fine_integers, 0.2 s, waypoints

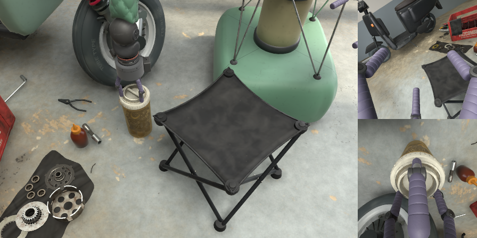R 324 -501 207, 0 0 -100, 96 -27 0, 70. L 415 25 575, 59 -80 -7, -80 -60 3, 102. Camera 1007 -299 970, -61 -5 -79, -8 100 0
32361,-50108,20733,24956,19008,-17,6952,41491,2484,57503,17317,-8463,15936,10200

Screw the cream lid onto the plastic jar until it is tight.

31925,-49313,18992,29154,11581,-55,5449,41516,2433,57498,17326,-8475,15935,10200
